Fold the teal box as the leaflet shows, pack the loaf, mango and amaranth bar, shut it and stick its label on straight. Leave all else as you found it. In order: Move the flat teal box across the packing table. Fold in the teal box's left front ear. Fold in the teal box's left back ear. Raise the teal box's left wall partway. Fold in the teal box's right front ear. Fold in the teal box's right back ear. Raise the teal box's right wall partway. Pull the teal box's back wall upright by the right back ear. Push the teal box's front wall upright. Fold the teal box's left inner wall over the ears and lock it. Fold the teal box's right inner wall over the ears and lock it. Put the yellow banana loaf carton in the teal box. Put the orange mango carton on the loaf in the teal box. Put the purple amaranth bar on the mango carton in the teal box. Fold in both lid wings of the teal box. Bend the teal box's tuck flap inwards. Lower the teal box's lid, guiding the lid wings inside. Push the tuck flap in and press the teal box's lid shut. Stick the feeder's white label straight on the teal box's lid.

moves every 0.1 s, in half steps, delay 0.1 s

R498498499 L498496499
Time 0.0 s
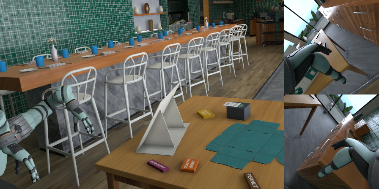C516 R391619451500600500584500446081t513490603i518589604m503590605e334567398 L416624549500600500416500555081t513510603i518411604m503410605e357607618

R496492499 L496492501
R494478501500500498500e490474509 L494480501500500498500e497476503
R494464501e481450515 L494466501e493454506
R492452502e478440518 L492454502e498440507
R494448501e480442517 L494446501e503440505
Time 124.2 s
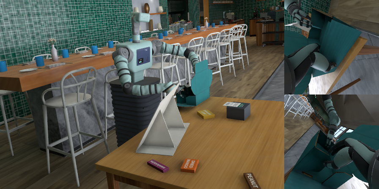C516 R563648746539585535563447557030t512518605i518560605m503560605e462621727 L604657781540590483555491583003t510467602i515451602m502450603e595588873

hold
R503498520500498500500
R506500540500496500500
R503500547500496500500
R497500546500496500500
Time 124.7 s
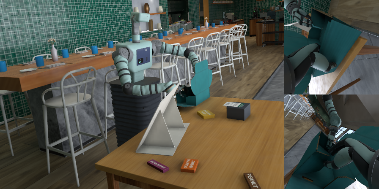C516 R564648750539585536562447558030t512518604i518560605m503560605e462622728 L604657781540590483555491583003t510467602i515451602m502450603e595588873

R492500541500496500500
R489502538500496502500
R493500522
R499498502t501501500
R506496474500502500500
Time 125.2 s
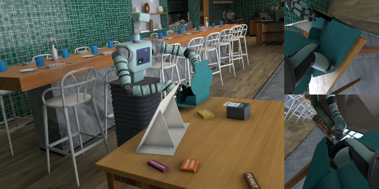C516 R562648760537585537561448560030t512518604i518560605m503560605e461624730 L604657781540590483555491583003t510467602i515451602m502450603e595588873

R510494450500504500500
R504492439500506500500t501500500
R493486438500508500500
R483470440500510498500
R475458442500512498500t500503500i500498500m500497500
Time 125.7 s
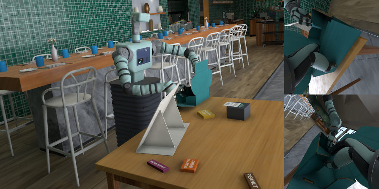C516 R563646748539585535564448557029t513518604i518560605m503560605e461621727 L604657781540590483555491583003t510467602i515451602m502450603e595588873

R462460437497512495500t500505500i500496500m500495500
R450472432493508489500m500495500
R441492428492502483500t500504500i500496500m500495500
R434508426489496480500t500504500i500496500m500495500
R431514422486494479500t500504500i500496500
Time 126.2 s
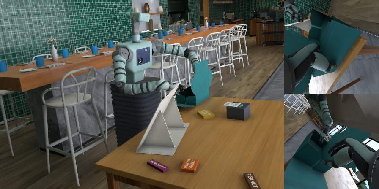C516 R552639729548583528563445554020t513523604i518556605m503555605e448618723 L604657781540590483555491583003t510467602i515451602m502450603e595588873

R433518422487496481500t499500500i501500500m500499500
R438528423490498486500t500508498i500495499m500497499
R443538426494498491500t500501500i500499500m501500500
R455548435t500505498i500497499m500498499
R471556448t501511496i499493498m500496498
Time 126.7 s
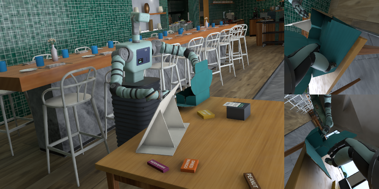C516 R534645708560577522552441562009t513529604i518551605m503551605e440619724 L604657781540590483555491583003t510467602i515451602m502450603e595588873

R488560470500500500500t500498501i500500501m500501501
R504558493m500502501
R506536501
hold
hold
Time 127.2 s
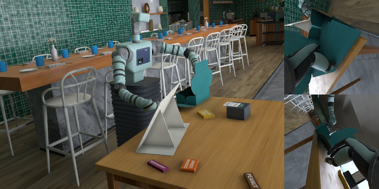C516 R531659701561576523552440561010t513528604i518551605m504551605e447621725 L604657781540590483555491583003t510467602i515451602m502450603e595588873

R500498502
R503498503
R516498515
R528496528t500498500i500502500m500502500
R530488530t500493500i500507500m500507500
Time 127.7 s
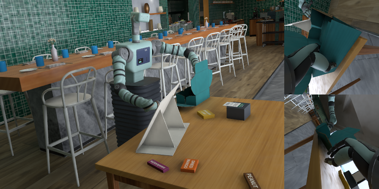C516 R533659702561576522552441562011t513527605i518551606m503551605e447621726 L604657781540590483555491583003t510467602i515451602m502450603e595588873

R527478524
R526470522500498500500i500509500m500512502
R526464522500498500500t500499500m500512504
R530462523503498497500t500495500i500516501m500519504
R529460518505498495500t500490500i500515501m500522502
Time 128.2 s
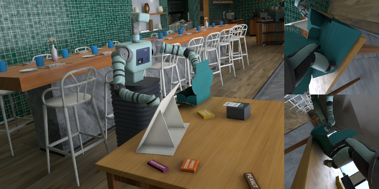C516 R538652707561576523551440562021t513521605i517555604m503554604e447621726 L604657781541590484554490583003t509468603i515452602m502451603e594588873

R524460515504496493500t500491500i500508500m500518499
R525464517506496492500m500504499
R530468520506498492500m500496499e517498496
R531474519504498493500m500493500
R519484512m500495500
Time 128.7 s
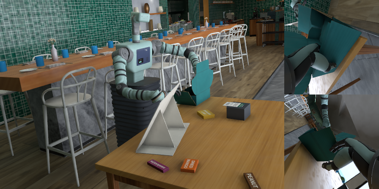C516 R546643712565570529545434559045t513512605i518567605m503571605e451621726 L605657781540590484555491583003t509467603i515452602m502451603e595588873

Rm500496500
hold
Rm500499500
Rm500501500
R505500505502500500500
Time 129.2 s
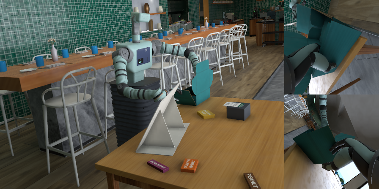C516 R549641714566569530544432559042t513512605i518567605m504565605e452621725 L605657781540590484555491583003t509467603i515452602m502451603e595588873

R530502523506500501500m500502500
R556504544513502501500 Lt509468482i502515494m502510496
R558504554519502503500
R548500554522502507500
R539496548513504511500
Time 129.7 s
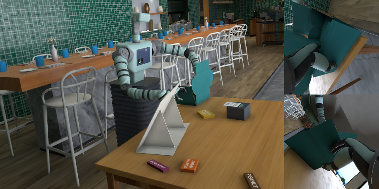C516 R558642722566566536545427552043t513512605i518567605m504567605e459624729 L605657780541590483554491583003t511467603i522452603m504451604e595588873

R533492541498504517500
R531490542484502520500i500500501
R531492542477502522500 Lt507467480i493514492
R524502531473504525500i501505501e511468470
R512512516471504526500i501507501
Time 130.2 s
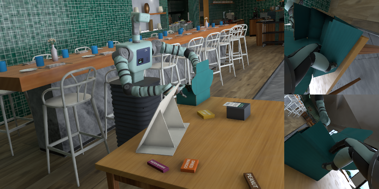C516 R567641733555578531558438553041t513512605i517562605m503567605e463622728 L605657780541590484554491584003t511468603i524453603m504452603e595588873

R503516503471502524500i501506501
R500516502473502523500 Li493515492m500508496
R503516503471502524500i500502500
R506518507471500524500
R506516509471500524500 Lt510468481i501514493m500510495
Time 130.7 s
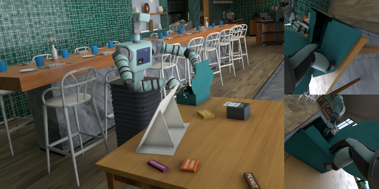C516 R569646735536593506570468564044t513512605i518570606m503567605e466613721 L605657781541590484554491584003t509467603i516452602m504451604e595588874

R506514509472500521500t500501500i500502500
R508512508474500519500t500508499i500496499m500497500
R506512509477498514500
R503512505483492504500
R503514503486486495500t500505499i500496500m500496500
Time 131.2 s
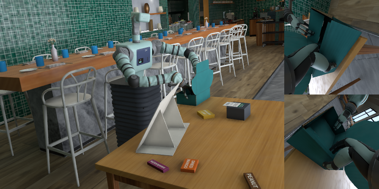C516 R570650737520596482573498569038t513517604i518568605m503567605e474607719 L605657781540590483554491583003t509467603i517452602m505451604e595588873

R500516500490482492500
R499516496492484492500i500497500m500497500
R501516494494488491500t501505500i500497500m500497500
R500516492494490491500i500497500
R500516492494494493500t501505500i500496500m500498500 Lt511468481i499515493m499510495
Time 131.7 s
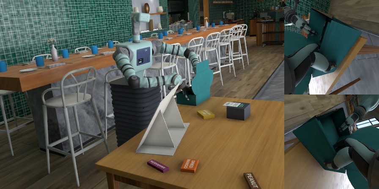C516 R571654736529593476563501578031t513520604i518565605m503563605e474609720 L605657781540590484554491583003t509467603i517452602m505451604e595588873

R500514492497498495500t500506499i500495500m500497500
R501508494t500507499i500494500m500496500
Rt500508498i500493499m500496499 Li503513494
Rt500509498i500493499m500496499
Rt501510497i500493498m500495499
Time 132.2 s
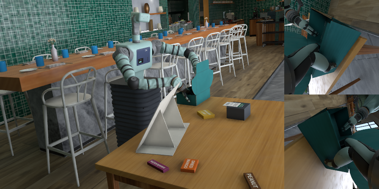C516 R571656735533591474561501579023t513525604i518560605m503559605e473610721 L604658781540590484555491583003t509467603i514452602m503451604e595588873

R500500498501498498500t501511497i500492498 Li501515493
R497500497505496495500t501512496i500492498
R496500493510494491500t501513496i500491498m500495499
R494500491514492490500t501514496i499490498 Li497516492
R492500492514492490500t501514496i499489498m500494498
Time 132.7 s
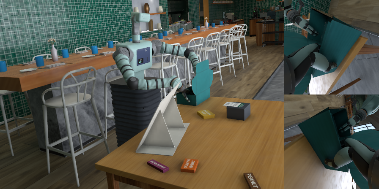C516 R571657734536591478559496581020t513526603i518559605m503558605e471611721 L605657781540590483555491583003t510467603i520452602m503451603e595588873

R494498491514492488500i499488497m501493498
R494498491514494488500t501513496i500486496m501491497 Li494517491
R494498493509496494500i500484496
R495498495503498497500t501513495m500489496
R497496497t501514495i499483495
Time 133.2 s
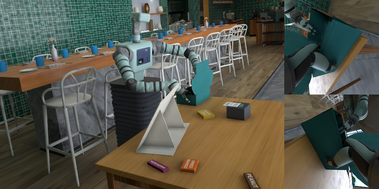C516 R570657733544589491553483583018t513529603i518561605m504559606e469614722 L605657781540590483554491583003t511467603i519452602m503451603e595588873

Li498517492
Rt501515494i500482494m501488495
Rt502517493i500482494
Rt502519492i500482494m501488495 Lt510469481i497518491
hold
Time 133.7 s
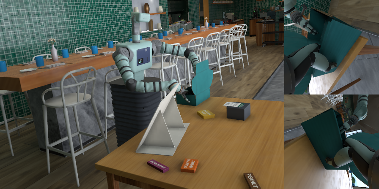C516 R570657733545589491552482583014t513530602i518557604m504556604e468614722 L604657780540590483555491583003t511467603i521452603m503451603e595588873

Rt502520492i499484495
Rt502521491i499485494m500491497 Li501516493m501511495
Rt502521490i499486494m500491497
R501498504503498497500t503522489i499486494
R499498502510494491500t503524489i499485494m500491497 Li498518491
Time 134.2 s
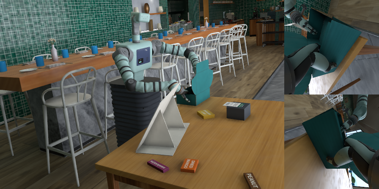C516 R570657732545589491552482583004t513534602i517550603m504551603e468614722 L604657780540590484555491583003t511467603i518451603m504451604e595588873

R498496500518490487500t503525487i500484493m500491496
R498496499523488484500t504526486m500490496
R497496497522488482500t504529484
R495496497515490486500 Li497519490
Rt505534482m500494497
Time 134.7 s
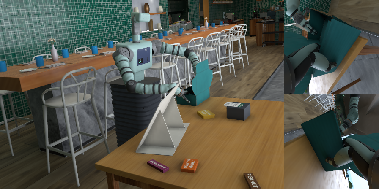C516 R570656733553585505545467583005t512529603i517547602m504547603e469617725 L604657781540590483555491583003t512466603i520451603m504450604e595588873

hold
hold
hold
R496500501498498500500
R497500503488504509500t505534481i499488495 Lt509470483
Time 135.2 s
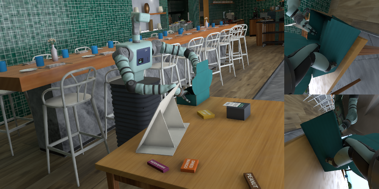C516 R570656733553585505545467583005t512529603i517547602m503547603e468617725 L604657781540590483555491583003t512466603i519451603m504450604e595588873

R499502506484506512500
R502502508481510515500i500485493m501491494
R504504509477512516500
R506506509476512518500e521472486
R506512509476512520500
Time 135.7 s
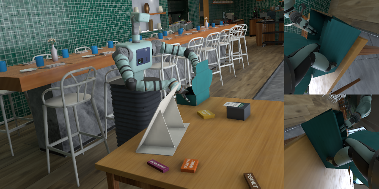C516 R570657732540590483557490582003t512533603i520548603m504549603e469612721 L604657780540590484555491583003t512467603i519451603m504451604e595588873

R504516507478514518500t506531481i495487494m500491496
R503516505486508512500
R503516503495502505500i496486494m500493498
hold
hold
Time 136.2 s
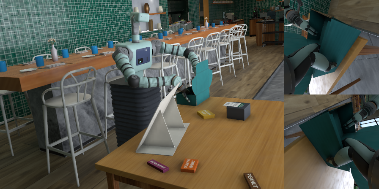C516 R570657733527590466564509576003t510531603i516547602m503548602e474607719 L604657781540590483555491583003t511467603i519451603m504451604e594588873

R503506497 L502502500
R506500492 L501496494
R513498476498498500500t508532481i502485493 L503494479500498500500
R517498461500496500500 L505494464500496500500
R522498447500494500500 L508494451500494500500e496500451
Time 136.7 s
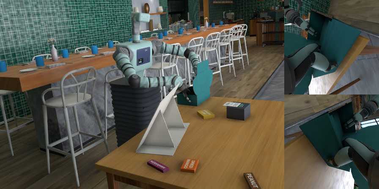C516 R572657731527590466563510577004t510532603i516547602m503548603e475607719 L605657779540590484554490584003t512467603i519452603m504451604e595588871

R524500438500492500500 L511494444500492498500
R527502436500492500500 L512494441498492499500
R527500442498494500500t503525488i495488495m500494498 L514494447498494500500t507476488i498514493m500508496
R515502468498496500500t501509497i498496499m500498499 L507496469500496500500t502491497i499505498m500503499
R504502491t500499500i500501500m500501500 L501496487t500501500i501500500m500499500
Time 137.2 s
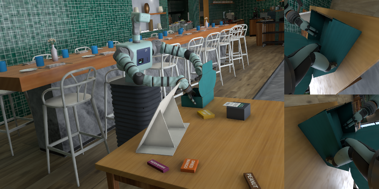C516 R579657715529590468559510580004t513531603i522546602m503548603e484603721 L608657765541590487549491587004t512468603i518452603m504451604e593589858

Rt500499500i501501500 Li501499500
Rt500499499i501502500m500502500 Lt501501500i501498500m500498500
Rt500499499i501502500m500503500 Lt501501499i500497500m500497500
R498498500t501493500i501508501m500507501 Lt501506500i501493501m500494500
Rt501490501i498514502m500508502 L497496503t501511500i500490502m500493501
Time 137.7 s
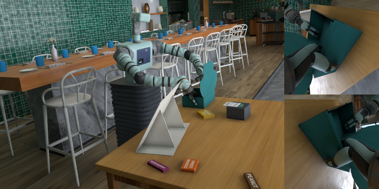C516 R580657714529590468558510581009t512527603i523549603m503550603e485603722 L609657763541590487548490587010t512471604i518449603m504449604e592589856

Rt501492501i496511502m500507501 Lm500494501
Rt500496501i497505502m500505501 Lt500505501i499496501
Ri497500501 Li499500500
Lm500499500
R497492503 L496494501
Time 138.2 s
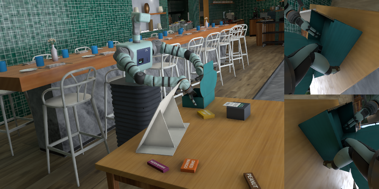C516 R579657714529590468558510581029t513518604i520561605m503559605e485603721 L609656763541590487548490587028t513481604i518440605m504441605e592589856

R488468511 L485470506
R481442521i499500500 L472442511
R476430527 L466430512
R476428527 L466428512
R475428525 L468430512
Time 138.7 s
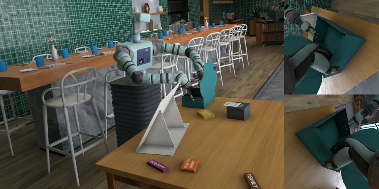C516 R576647717529590468558510581029t513518605i518560605m503559605e479599717 L604647765542590487548490587028t512481605i518441605m504441605e595583860

R479434522 L471434509e509460510
R487460515 L481458505e505472503
hold
hold
hold
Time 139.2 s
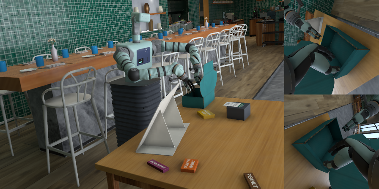C516 R572635722529590468558510581029t513518605i517560605m503559605e475594712 L598634767541590487548490587028t512481605i518441605m504441605e597575863

hold
hold
R497494503 L497496505
R497494503 L496496507
hold
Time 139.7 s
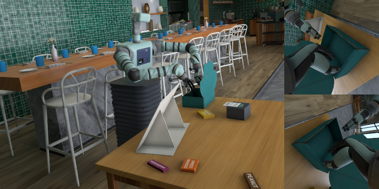C516 R572635722529590468558510581029t513518605i517560605m503559605e475594712 L598634767541590487548490587028t512481605i518441605m504441605e597575863

hold
hold
R486494483506512501500t500496500i500504500m500505500 L495488514t500504500i500495501m500495501
R474490463515526502500t500490500i500510500m500510500 L491480529t500510500i500490501m500490501
R470490454517530504500t500485500i500515500m500515500 L486478536t500511500i500490500m500490500
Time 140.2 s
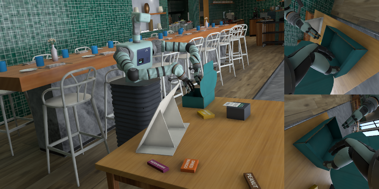C516 R570634719526591469563508577033t513517605i517562606m503562605e474593712 L598633769541590487548490587032t512483605i518438605m504438606e597575865

R472494453517532504500t500482500i500517500m500517500 L488478536
R474496453517532504500t500482499i500518499m500518500 L490478533
R476500452517530504500t500485498i500512499m500516500 L490478533
R478504452515530502500i500509499m500510500 L490478533
R480504451515532502500t500495499 L490478533
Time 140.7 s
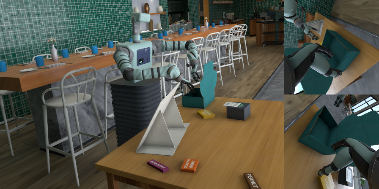C516 R563634706515597480583499556081t513493604i518586605m503587605e467592709 L595627779542590487548490587050t512492605i518430605m504430605e598571874

R484508450517532504500 L488478536
R486512450517530504500 L488478536
R488514451516530504500 L490478533
R490518451516530504500 L490480533
R492520452515532502500 L490480533e496480532
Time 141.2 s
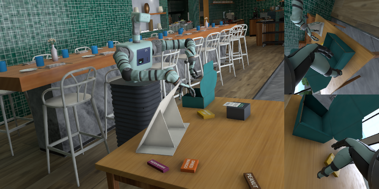C516 R559638692507599492596495529081t512489603i518587605m503590605e465592709 L592622788542590487548490587050t512492605i518430605m504430605e597567883

R496520458515530502500 L489480531e495480530
R496512476509518502500 L493486520e498488515
hold
R500498500 L499496502
hold
